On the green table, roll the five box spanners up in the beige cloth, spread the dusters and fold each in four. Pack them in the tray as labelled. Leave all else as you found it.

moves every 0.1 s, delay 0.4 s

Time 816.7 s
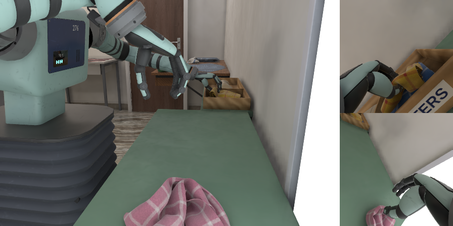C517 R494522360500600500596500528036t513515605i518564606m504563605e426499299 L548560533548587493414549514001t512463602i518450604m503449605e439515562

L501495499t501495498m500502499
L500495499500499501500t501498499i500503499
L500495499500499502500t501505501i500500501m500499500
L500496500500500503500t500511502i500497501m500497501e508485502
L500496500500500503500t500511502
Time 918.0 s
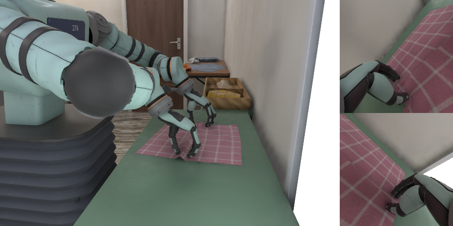C517 R506569400503600499593497464021t513523604i518556606m503557605e475513336 L522569454500600500404500528038t513484604i517436605m504432605e482525533

L501500499t499506500i500499500m500497500
L502500499t500511499i500494500m500491500
Rt500499500 Lt500507499i500497500m500494500
L501499499t500511499i500492500m500488500
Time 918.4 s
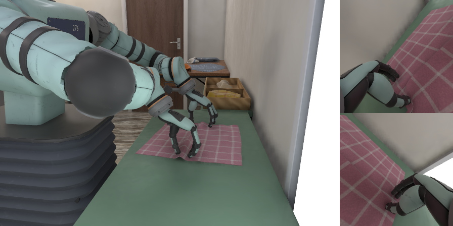C517 R506569400503600499593497464021t513523605i518556606m503557605e475513336 L523569454500600500404500528048t513492604i518430605m504431605e482525533

Rt500499500 L501499499t500508499i500497500m500491500
Rt500498500 L502499499t500511498i500493500m500487499
L502499499i500496500
L501499499t500508498i500494500m500488499
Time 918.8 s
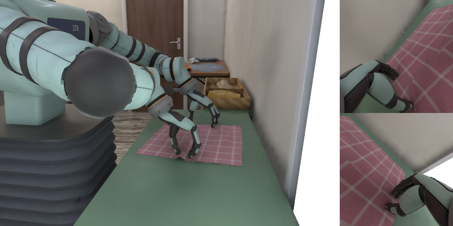C517 R506569400503600499593497464022t513523604i518556606m503557605e475513336 L524569454500600500404500528066t513502604i518424606m504422605e482525533

L501499499t500500501i500495499m500498500
Lt500496502i500496499m500503501
Rt500498501m500499500 Lm500506501
Lt500498501m500502501
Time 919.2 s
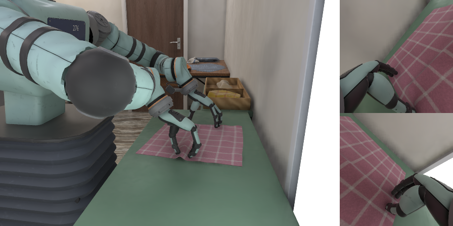C517 R506569400503600499593497464022t513522604i518556606m503557605e475513336 L525569454500600500404500528080t513512602i518417606m503410604e483525532

Lt500493502i500502501m500503501
Lt500488503i500506502m500504501
Lt500487503i500506501m500505500
Lt500492502
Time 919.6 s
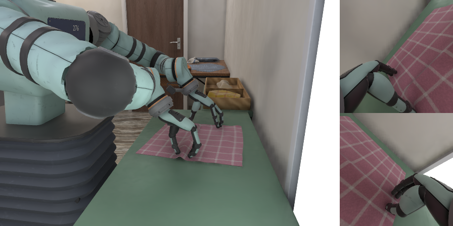C517 R506569400503600499593497464022t513523604i518556606m503556605e475513336 L526569453500600500404500528080t512510603i518415606m503411605e483525532

Rm500501500 L500500499t501497501i500499500
Lt501500500i500496499
Rt499497501 Lt501501500i500495499m500499500
R498500500499499496500 L499496500t501502500i500496499
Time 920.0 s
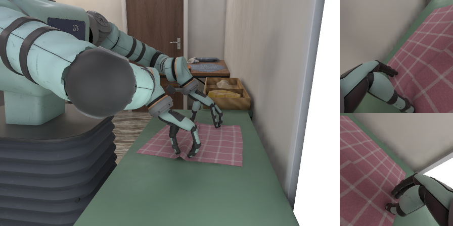C517 R506569400503600499593497464021t513523604i518556606m503556605e475513336 L526569453500600500404500528071t512503605i517422607m504415606e483525532

R498499500497499492500 L499491500i500496499
R497499500496499490500 L499487500499500500500t500504499i500495499m500498500
R497498501496499489500t499497500 L499485499t500502499i500494498m500501500
R498499500497499492500t499496500i500502500m500501500 L499489499t500499500m500501500
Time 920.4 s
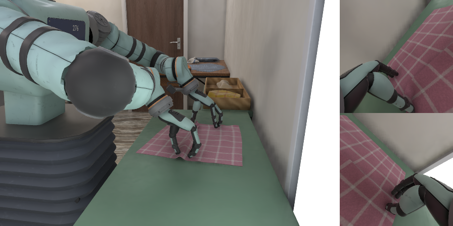C517 R506569400504600499593496464022t513522605i518556606m503557605e474513336 L526569453500600500404500528073t512503605i517421607m504415605e483525532

Rt500497500i500501500m500499500 Lt500492502i500502501m500503500
R500500499499498500500t500494500i500503500m500503500 Lt500497500i500503500
R501500499t500496500i500501500m500501500 L499498499501500501500t500499500m500501500
R501500499500499500500t499493500i500504500m500504500 Lt500491501i500506501m500503500
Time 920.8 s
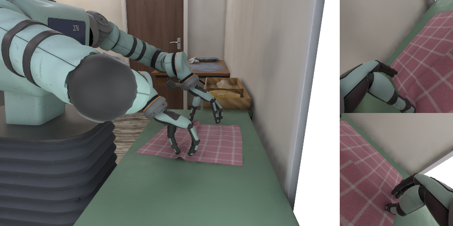C517 R506568400518598494592481466023t512521605i518556606m503557605e475516338 L526564453500600499404500528078t513506605i517416606m504415605e484522533

R501499499501499500500t499496500i500501500m500501500 Lt500501499i500501500
R501499499501499501500t500492500i500504500m500504500 Lt500496499i500506500m500508500
R501500499500499501500t500495500i500501500m500501500 L498498499t500495499i500508499m500506500
R501499499t500492500i500504500m500505500 Lt500491499i500508499m500509500
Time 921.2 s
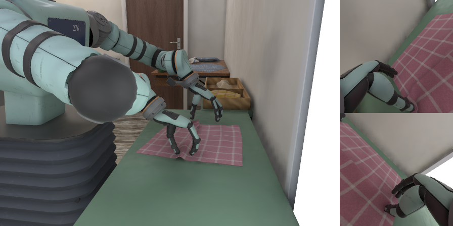C517 R507568400519598493593480468028t513518605i518559606m503559605e475515337 L526564453499600500404499528071t513501605i517419606m504417605e485522532

R501499499500499500500t500495500i500501500m500502500 Lt500497500i500502500
R501499499500498501500t500492500i500505500m500505500 L499498500500500501500t500497500i500505500m500506500
Lt500496500m500505500
R500500499501499502500 L499501499t500497500m500505500
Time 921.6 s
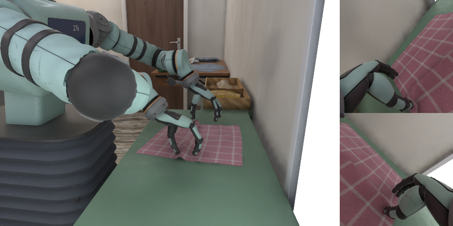C517 R508568400518598494593481469036t513514604i518562606m503562605e475514336 L525563453499600500404499528056t513495605i517427606m504424605e485522532

R501501499502499505500 L499504499t500496500i500503500m500504500
R501502499502499507500t500498500 L499506500t500495499i500504499m500502499
R500502500502500508500t500499500 L499507500t501486498i500510499m500504499
R500502500503500508500t499500500e501493498 L499508500t500499500i501500500m500501500
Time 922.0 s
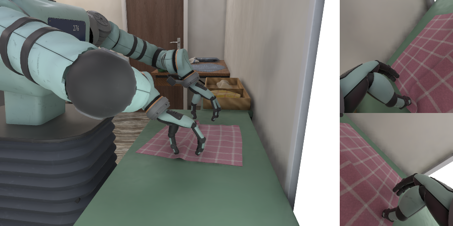C517 R509568400516599495594483471046t513508604i518567606m503567605e474513335 L525563453498600500404498528045t513490605i517433605m504432606e485522532

R500501499503499507500t500501500 L499507500
R500501499502499504500t500502500 L499504499
R499500500t500503500i500498500m500499500 L499501499i500499500m500499500
R499500500500500501500t501509500i500494499m500497500
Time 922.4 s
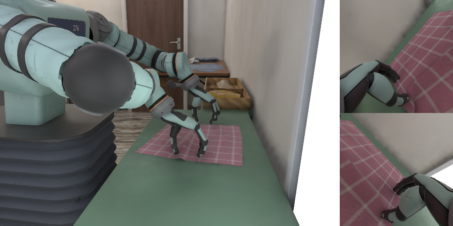C517 R509569400505600498596495471047t512508604i518567606m503568605e475510334 L525567453498600500404498528030t513481604i517440605m504436605e484524532

Rt501513499i500491499m500495500 Lt500501500
hold
Rt500505500m500495500 Lt500501500
Ri500498500
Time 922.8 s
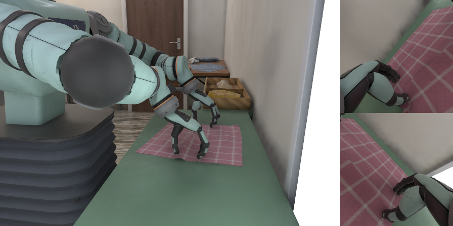C517 R509569400500600500596500472042t513511604i518565605m503567605e475509334 L525569453498600500404498528037t513486604i518435605m504435605e483525532

Rt499499500m500496500
hold
hold
Rt500499500
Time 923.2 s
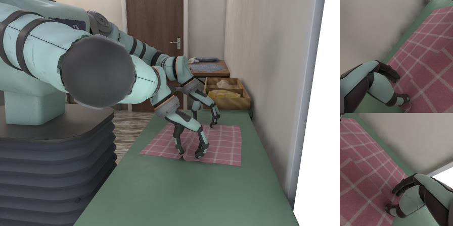C517 R509569400499600500596501473027t513521604i518558605m503561605e475509334 L525569453498600500404498528038t513486604i518435605m504435605e483525532

hold
Rt500498501i500502501m500501501 L499499500
Rt500497501i500504501m500503501 L499500500
Rt500496500i500506500m500504500
Rt500497500i500506500m500504500 L499500500
Ri500505500m500504500 L499501500
Ri500504500
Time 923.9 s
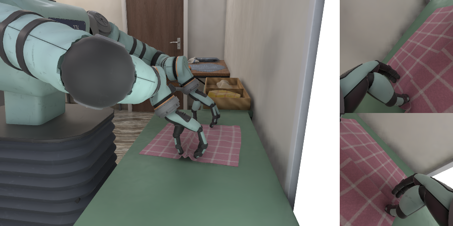C517 R509569400499600500596501473029t513518604i518558605m503560605e475509334 L525569453498600500404498528038t513486604i518435605m504435605e483525532

R499501500m500503501
Rt500501500i500502500m500502501 Lt500498500i500502500m500502500
R499502500t501507499i500496500m500499500 Lt501490499i500506500m500503500
Rt501515497i500491499m500496499 Lt501481496i499512498m500506499
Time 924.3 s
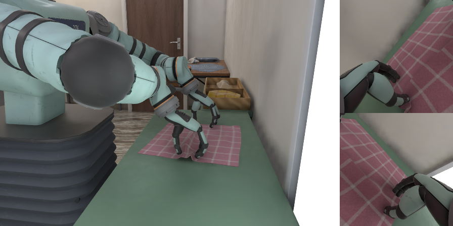C517 R509569400499600500596501473036t513515604i517564605m503564605e475509334 L525569453498600500404498528038t513486604i518436605m504435605e483525532

Rt502521495i500487498m500494499 L500501500t502477494i499515497m500508499
R499501500t502520494i500486497m500493499 Lt501485496i500511497m500507499
Rt501512496m500494499 Lt500496500i500504500
R498500499t500501501i500497500m500497501 L498500500t499504502i500499501m500502501
R498500499t499496502i500500501 Lt499505502i500498501
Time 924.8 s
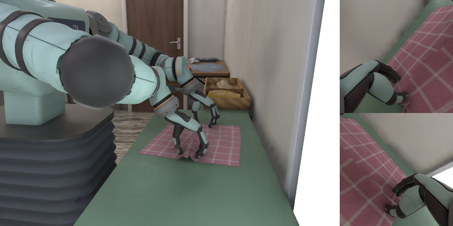C517 R509569400500600500596501472023t513525603i517559604m503561604e475509334 L525569453498600500404498528019t514473602i517444604m504440604e483525532

R498501500t499494502i500501501 Lt499505502i500498501
Rt499495502m500500501 L499501500t499505502
Rt499496502i500502501 Li500498501
Rt499495502i500503501m500501501 Lt500505501i500497501m500499501
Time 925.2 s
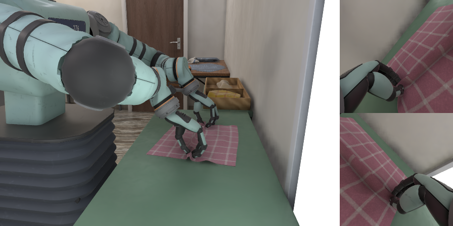C517 R509570400499600500596501473004t514536600i518550603m503554603e474509334 L525570453498600500404498528006t514467601i517450604m504445604e483525532

Rt499492502i500506502m500503502 Lt500508501i500494501m500497501
Rt499490502i500507502m500504502 Lt500509501i500493501m500496501
Rt500490501i500507501 Lt500508501i501493501m500496501
R500502499t500491501i500507501m500504501 L500501499t500507501i501494501m500496501
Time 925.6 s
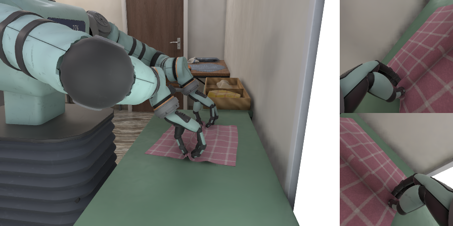C517 R509570400499600500596501473009t513531603i517551604m503554604e474509334 L525570453498600500404498528010t513470603i517449604m504446604e483525532

R500501499t500492501i501507501m500504501 Li501494501
Ri501506501m500505501 L500501500t500505501m499497501
Rt500500501i500503501m500502501 L499501500t500502501i500497501
Rt501508499i500497500m500498500 Lt500491499i500504499m500502500
